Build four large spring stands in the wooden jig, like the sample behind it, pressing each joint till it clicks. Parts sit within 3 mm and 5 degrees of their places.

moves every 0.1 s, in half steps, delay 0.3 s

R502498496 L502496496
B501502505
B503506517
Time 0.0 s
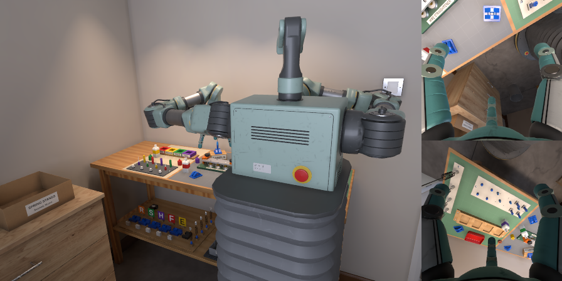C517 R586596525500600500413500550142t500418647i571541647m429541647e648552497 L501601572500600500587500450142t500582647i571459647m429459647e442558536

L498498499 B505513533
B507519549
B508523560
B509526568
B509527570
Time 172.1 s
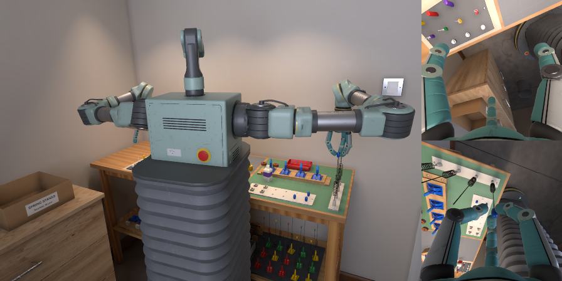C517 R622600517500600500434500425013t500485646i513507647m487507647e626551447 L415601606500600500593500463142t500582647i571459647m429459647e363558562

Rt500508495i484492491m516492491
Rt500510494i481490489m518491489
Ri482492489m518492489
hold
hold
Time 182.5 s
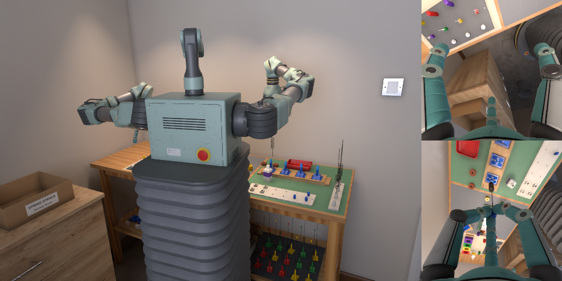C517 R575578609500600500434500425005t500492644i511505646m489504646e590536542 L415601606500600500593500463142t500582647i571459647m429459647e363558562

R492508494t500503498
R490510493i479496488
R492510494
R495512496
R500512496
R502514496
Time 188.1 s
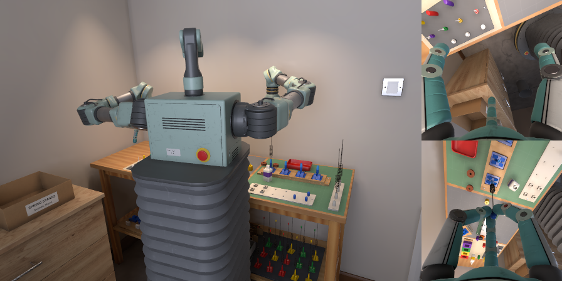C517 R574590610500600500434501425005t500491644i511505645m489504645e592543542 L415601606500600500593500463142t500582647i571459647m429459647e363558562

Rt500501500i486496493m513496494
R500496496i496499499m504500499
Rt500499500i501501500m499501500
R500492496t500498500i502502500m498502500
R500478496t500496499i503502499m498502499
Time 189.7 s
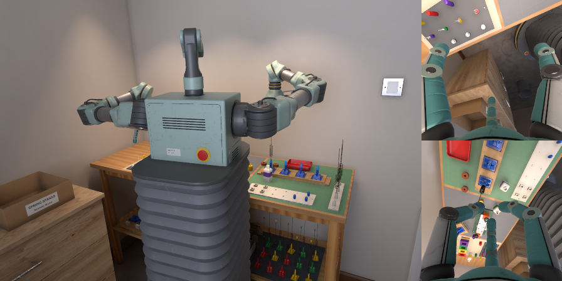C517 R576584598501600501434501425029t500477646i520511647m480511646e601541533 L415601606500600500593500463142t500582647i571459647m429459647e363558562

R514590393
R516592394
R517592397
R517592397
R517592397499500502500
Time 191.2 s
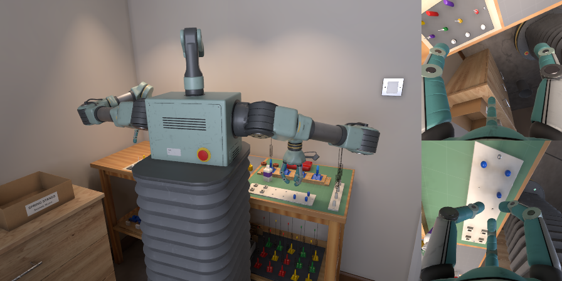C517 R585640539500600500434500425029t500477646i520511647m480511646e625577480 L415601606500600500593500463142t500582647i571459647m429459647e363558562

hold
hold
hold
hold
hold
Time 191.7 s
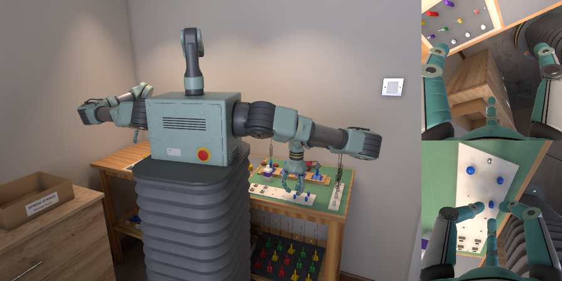C517 R585648534500600500434500425029t500477646i520511647m480512646e624579476 L415601606500600500593500463142t500582647i571459647m429459647e363558562

R500498500
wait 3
R499514497
R501528498
R501536498
R501534498
R501522498
hold
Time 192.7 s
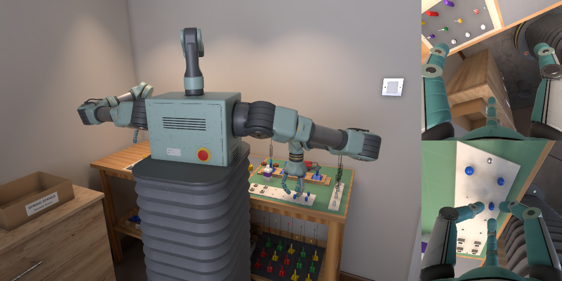C517 R585651534500600500434500425029t500477646i520511647m480512646e624580476 L415601606500600500593500463142t500582647i571459647m429459647e363558562

hold
hold
R499498497
hold
Rt500504500i495497500m504498500
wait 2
Rt500504500i495497499m504497500
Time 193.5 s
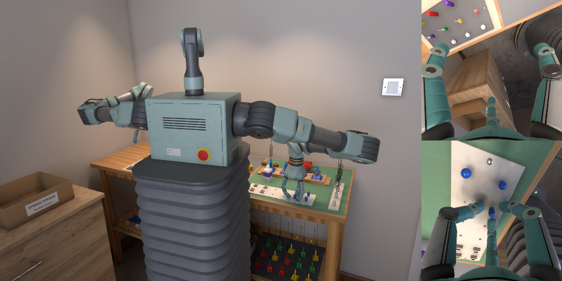C517 R585655534500600500434500425029t500477646i520511647m480512646e623582476 L415601606500600500593500463142t500582647i571459647m429459647e363558562

Rt500504501i495497500
Rt500504500m504497500
Rt500504500i496498500m504498500
Rt500505500m504498500
Rt500501500i499499499m501500500
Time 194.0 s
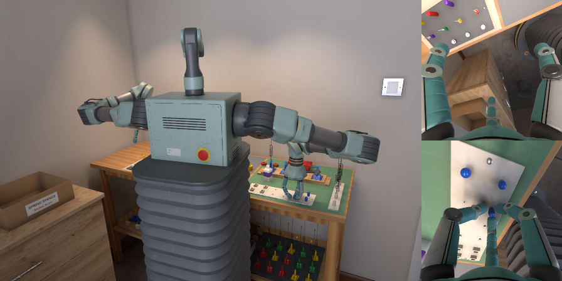C517 R585655534500600500434500425016t500483646i513507646m485508646e623582476 L415601606500600500593500463142t500582647i571459647m429459647e363558562

Rt500503498i494496496m505497497
Rt500506496i489494494m508495495
Rt500509495i488493493m511494493
hold
hold
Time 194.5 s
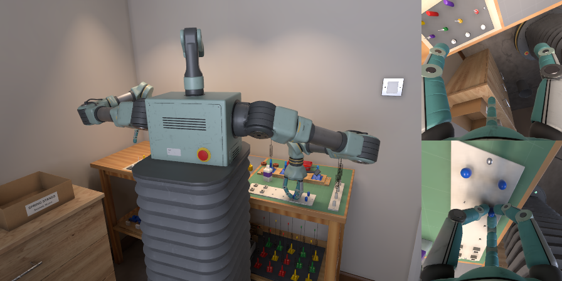C517 R585655534500600500434500425009t500486647i510506646m489506646e623582476 L415601606500600500593500463142t500582647i571459647m429459647e363558562

Rm509495495
R501496498
R501486498
R501472498
R503448499
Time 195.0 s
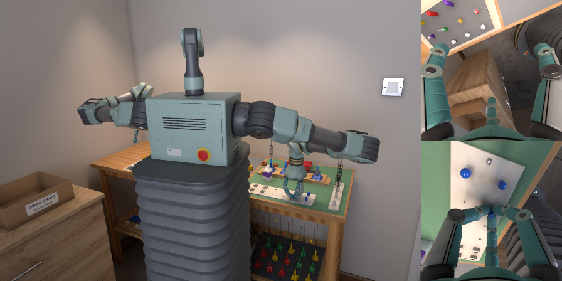C517 R585655534500600500434500425007t500487646i509505646m490506645e623582476 L415601606500600500593500463142t500582647i571459647m429459647e363558562

R507424499
R519404498
R538394496
R558390495
R572390493
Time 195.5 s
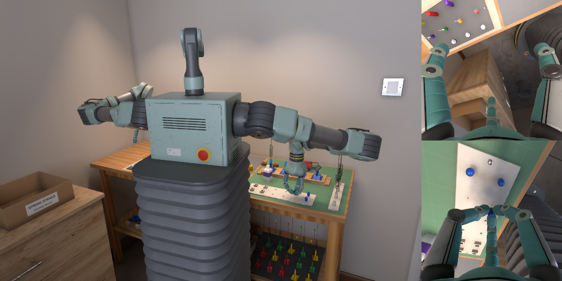C517 R586648534500600500434500425007t500487646i509505646m490506645e625579476 L415601606500600500593500463142t500582647i571459647m429459647e363558562

R580392492
R582392491
R584394492
R586396493
R586398493
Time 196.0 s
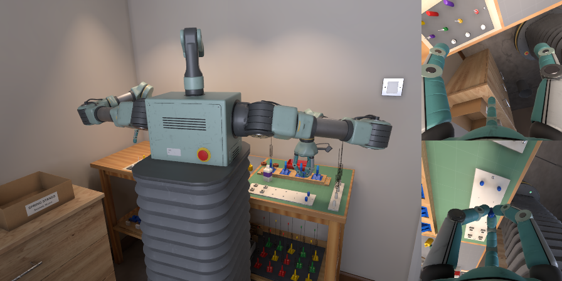C517 R597627534500600500434500425007t500487646i509505646m490506645e628567470 L415601606500600500593500463142t500582647i571459647m429459647e363558562

R588398494
R588400494
R588402494i490492494
R577420493
R562448492
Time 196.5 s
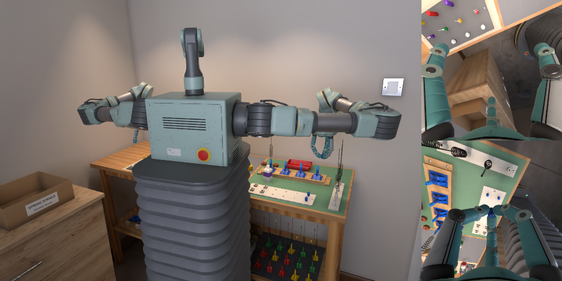C517 R615606533500600500434500425007t500487646i509505646m490506645e629557464 L415601606500600500593500463142t500582647i571459647m429459647e363558562

R541476493
R522492495
hold
hold
hold
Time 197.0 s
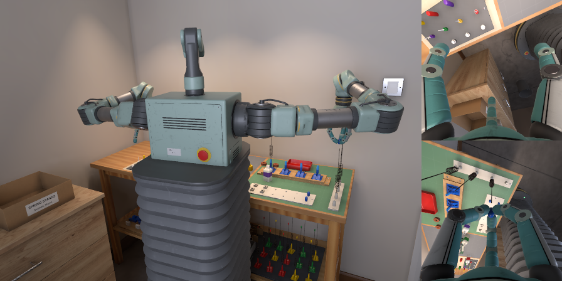C517 R629592532499600500434500425007t500487646i509505646m490506645e629551463 L415601606500600500593500463142t500582647i571459647m429459647e363558562

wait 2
Rt500510495i488492492m510495495
R498502499t500511494i486492491m511494494
R496508498
R495510497
R495512497
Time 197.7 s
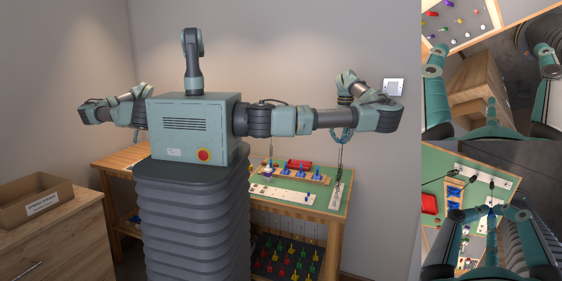C517 R631592532500600500434500425007t500487646i509505646m490506645e629551463 L415601606500600500593500463142t500582647i571459647m429459647e363558562

R495512497
R494512499
R495512497
R495512497
R496514498
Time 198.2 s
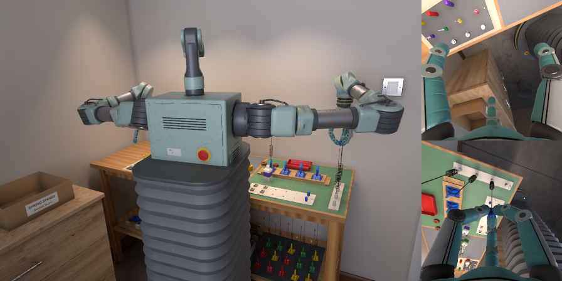C517 R630594532500600500434500425006t500488645i509505646m490506645e629552463 L415601606500600500593500463142t500582647i571459647m429459647e363558562

R498514499
R499514497
R504512497
R506508496
R510506498501500498500
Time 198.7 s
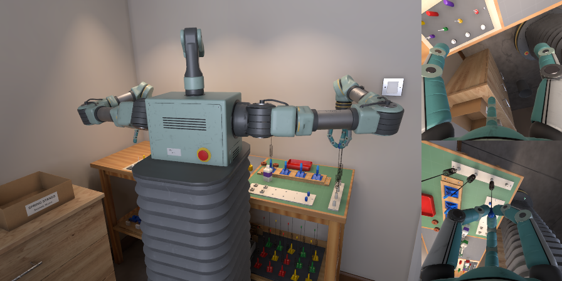C517 R629597532500600500434500425006t500488645i509505646m490506645e629553463 L415601606500600500593500463142t500582647i571459647m429459647e363558562

R510506498
R510508498
R506510496
R504512497
R502516496t500512494i485490490m513493492
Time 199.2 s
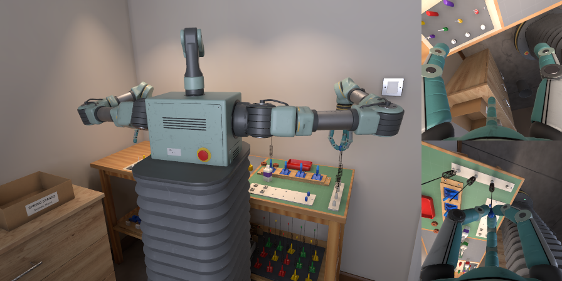C517 R631600532500600500434500425006t500488645i509505646m490506645e629554462 L415601606500600500593500463142t500582647i571459647m429459647e363558562

R502520496t500513492i483489488m515491490
R504522497t500515492i481488487m517490489
R501498498
Ri482488488m516491490
hold
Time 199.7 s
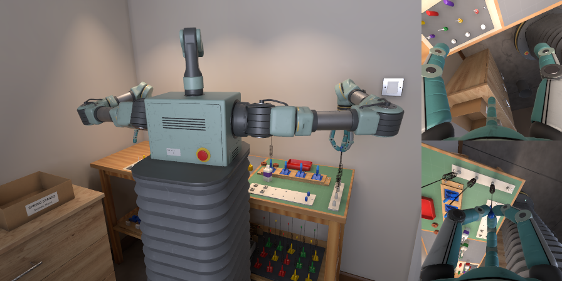C517 R631601532501600501434501425006t500488645i509505645m491505645e629554462 L415601606500600500593500463142t500582647i571459647m429459647e363558562

hold
hold
hold
R497486496
R498470499t500514492i483489488m515492491
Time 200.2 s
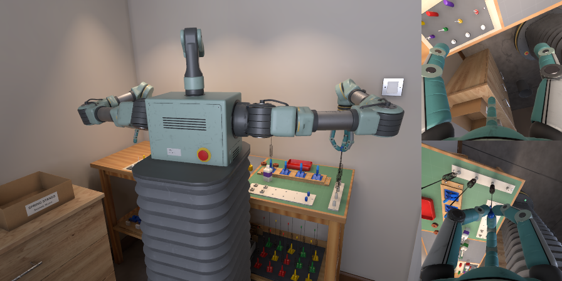C517 R632601532500600500434500425006t500488645i509505645m491505645e629554462 L416601606500600500593500463142t500582647i571459647m429459647e363558562

R498452499t500512494i486491491m512494494
R497442501t500509495i489493493m508496496
R491436509
R482436523
R466444552t500509496i490493494
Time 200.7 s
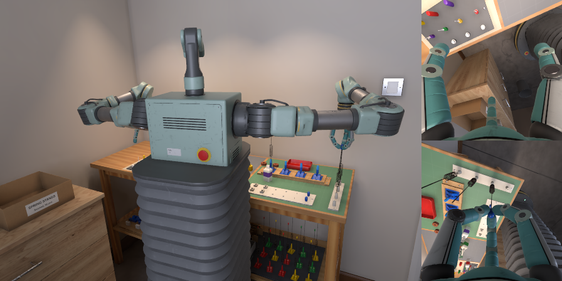C517 R632598532500600500434500425006t500488645i509505645m491505645e629553463 L415601606500600500593500463142t500582647i571459647m429459647e363558562

R450454580
R438462601e491470615
R433468610e484468619
R431470611e477462620
R431472609500500500500
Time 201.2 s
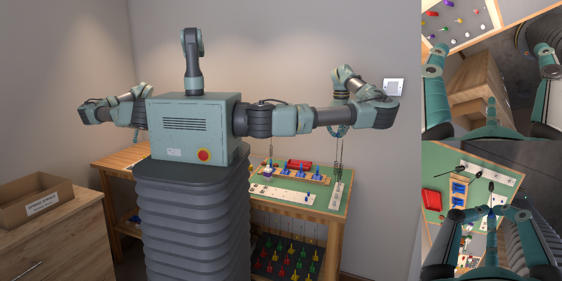C517 R627586539500600500434501425007t500488646i509505646m490506645e629549472 L415601606500600500593500463142t500582647i571459647m429459647e363558562

R431474609
R431476609
R431478611
R430478613
R430480613e432468613
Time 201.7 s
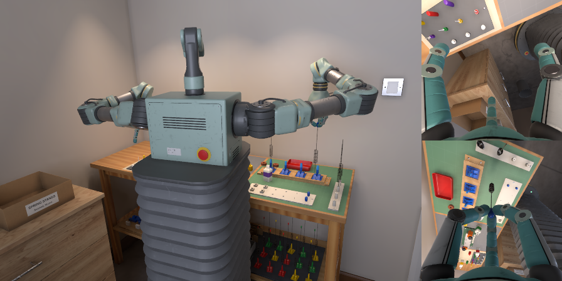C517 R614580562500600500434500425007t500488646i509505646m490506645e625542495 L415601606500600500593500463142t500582647i571459647m429459647e363558562

R432482612
R436486604
R441494594
R455510569
R471522546
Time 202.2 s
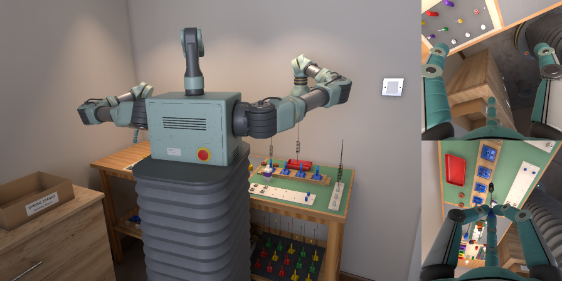C517 R600577585500600499434500425007t500488646i509505646m490506645e613537518 L415601606500600500593500463142t500582647i571459647m429459647e363558562

R488522521
hold
hold
hold
hold
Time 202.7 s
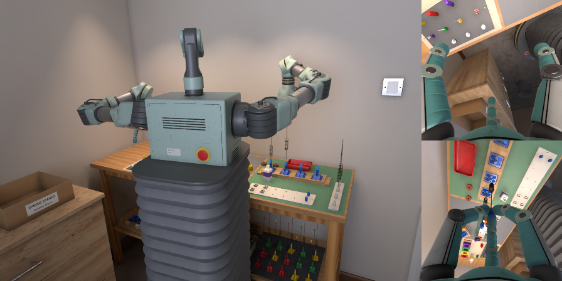C517 R591579600500600499434500425007t500488646i509505646m490506645e602536531 L415601607500600500593500463142t500582647i571459647m429459647e363558562

R499498497
hold
hold
hold
hold
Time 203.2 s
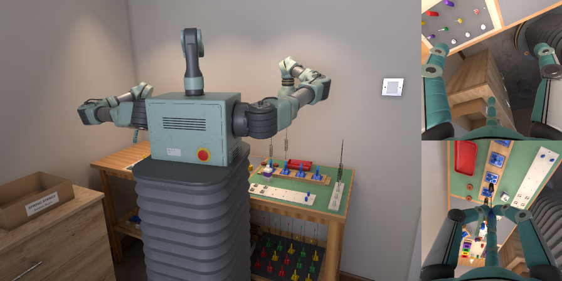C517 R591579600500600500434500425007t500488646i509505646m490506645e602537532 L415601606500600500593500463142t500582647i571459647m429459647e363558562

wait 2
R502500496
R502504496
R503510495
R503512495
R503514495
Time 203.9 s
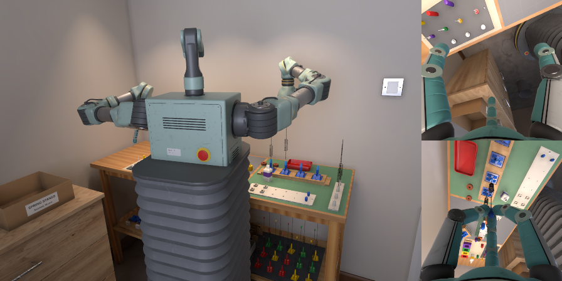C517 R591579600500600500434500425007t500488646i509505646m490506645e602537532 L415601606500600500593500463142t500582647i571459647m429459647e363558562

R502514496
R502514496
R501512498
R502512496
R500512496
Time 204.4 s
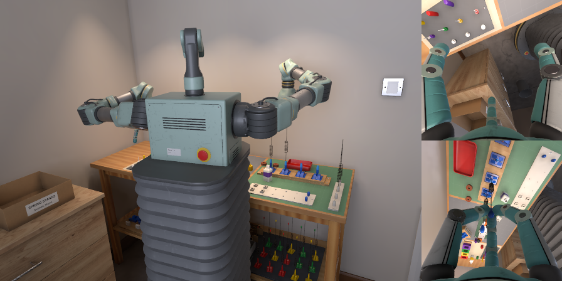C517 R591582600500600500434500425007t500488646i509505646m490506645e603539531 L415601606500600500593500463142t500582647i571459647m429459647e363558562

R500514496
R502514496
R502514496
R504512497
R504512497
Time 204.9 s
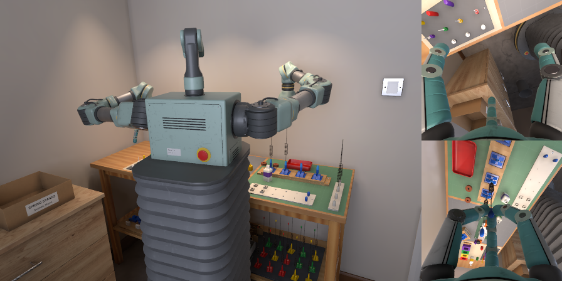C517 R591585600500600500434500425007t500488646i509505646m490506645e603541531 L415601606500600500593500463142t500582647i571459647m429459647e363558562

R504512497
R502512496
R502512496
R502514496
R504514497
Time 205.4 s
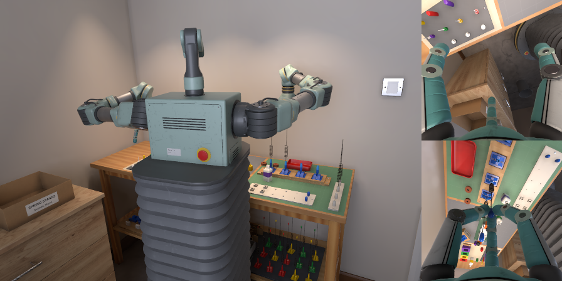C517 R592588600500600500434500425007t500488646i509505646m490506645e604543531 L415601606500600500593500463142t500582647i571459647m429459647e363558562

R504518495t500510494i488492493m510495495
R502498496t500512494i487491492m511494494
Rt500512493i486491491m512493493
hold
hold
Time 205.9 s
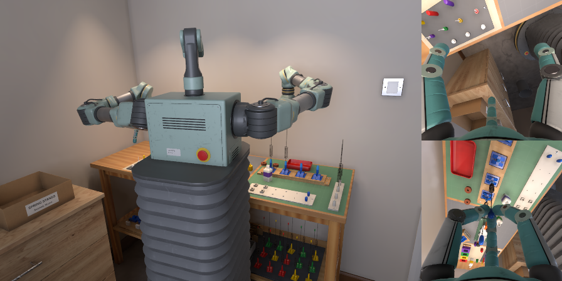C517 R592590600500600500434501425006t500488645i509505646m490506645e604544531 L415601606500600500593500463142t500582647i571459647m429459647e363558562

hold
hold
R502496496t500508496i490493494m509495496
R502496496t500502499i497498499m503498499
R502494496t500499500i501500500m499500500
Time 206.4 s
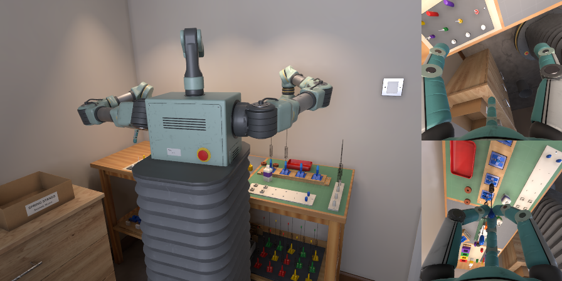C517 R592590600500600500434500425006t500488645i509505646m490506645e604544531 L415601607500600500593500463142t500582647i571459647m429459647e363558562

R502492496t500498500i502501500m498501500
R502478496t500497499i503502499m497502499
R500460496t500496500i504503500m496503500
R499444493t500492500i508505500m493504500
R500438487t500494501i508504501m494504501
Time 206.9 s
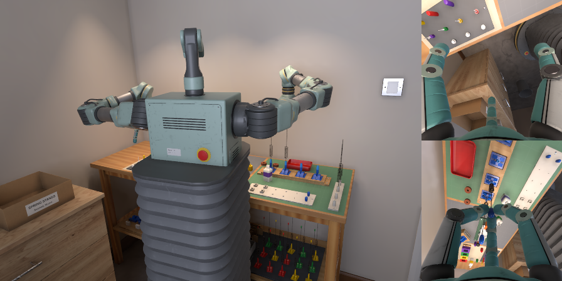C517 R592589600500600500434500425010t500486646i510506646m489506646e604543531 L415601606500600500593500463142t500582647i571459647m429459647e363558562

R506464465t500496501m495503501
R512500444t500498501
R517544419i501501500
R520572409
R519590402
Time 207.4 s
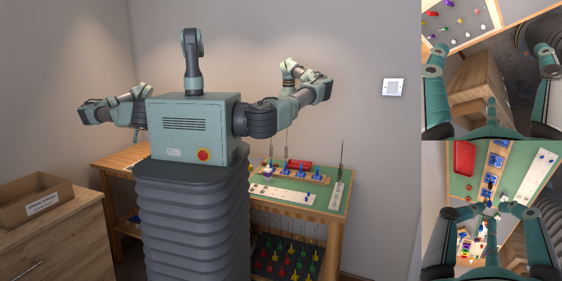C517 R592580597501600500434500425028t500478646i519511646m481511646e604537530 L415601607500600500593500463142t500582647i571459647m429459647e363558562

R518596404
R516600403
R517600406
R517602406e535572419
R516602408e529570418
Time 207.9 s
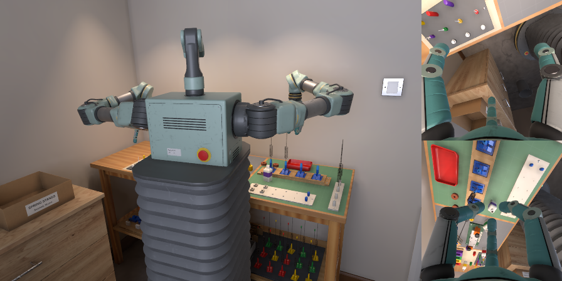C517 R596596580501600500434501425029t500477646i520511646m481512646e616548515 L415601606500600500593500463142t500582647i571459647m429459647e363558562

R516602408e524568414
R516602408
R516604408
R515604409
R514606411
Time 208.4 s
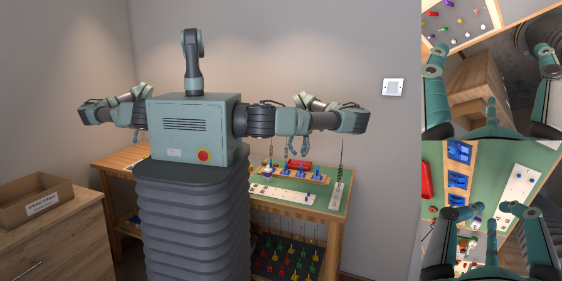C517 R599617561500600500434500425029t500477646i520512646m481512646e624562497 L415601606500600500593500463142t500582647i571459647m429459647e363558562

R514604416
R513598433
R508584451
R504556473
hold
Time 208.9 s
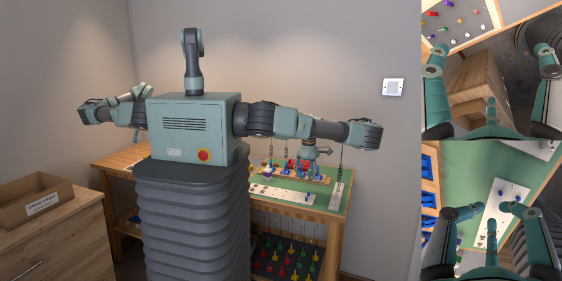C517 R602639544500600500434500425029t500477646i520512646m481512646e626572479 L415601606500600500593500463142t500582647i571459647m429459647e363558562

hold
hold
hold
R499512497
R499528497
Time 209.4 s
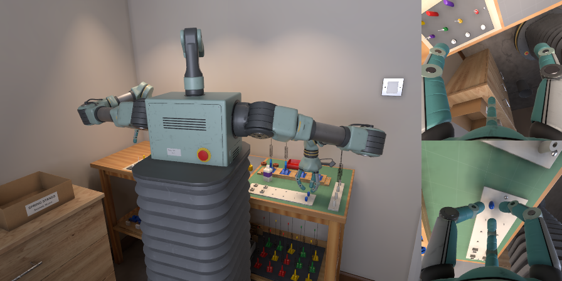C517 R603648539500600500434500425029t500477646i520512646m481512646e626576474 L415601606500600500593500463142t500582647i571459647m429459647e363558562

R499536497
R499534497
R501522498
hold
hold
hold
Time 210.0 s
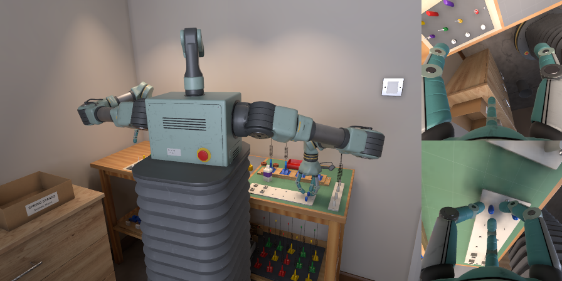C517 R603653539500600500434500425029t500477646i520512646m481512646e625578474 L415601606500600500593500463142t500582647i571459647m429459647e363558562

hold
Rt500505500i496498500m504497500
hold
Rt500505500i496498500m504497500
Rt500505500i496497500m504497500
Rt500505500i496497500m504498500
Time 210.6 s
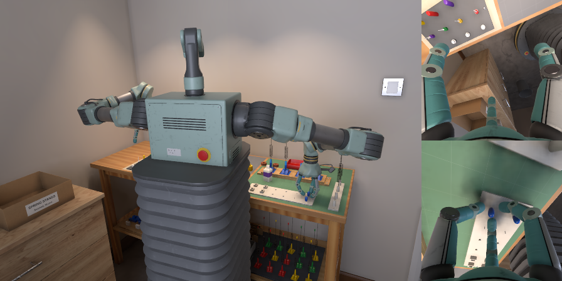C517 R603655539500600500434500425026t500480647i518511647m482511647e625579474 L415601606500600500593500463142t500582647i571459647m429459647e363558562

Rt500505500i496497500m505498500
Rt500505500i496497500m505498500
Ri496498500m504498500
Rt500504498i495497497m506496497
Rt500507495i491495494m510494493
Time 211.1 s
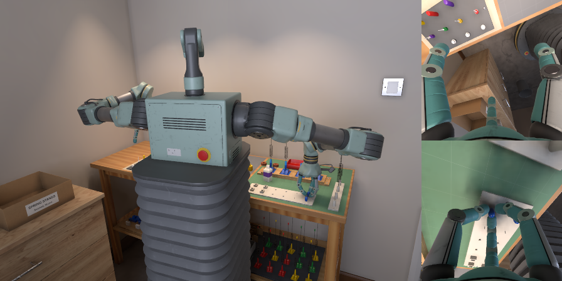C517 R603655539500600500434500425012t500487647i513507647m488507647e625579474 L415601606500600500593500463142t500582647i571459647m429459647e363558562

Rt500509495i489494493m512493492
Ri490495494m511493493
Rt500508496m510493494
hold
hold
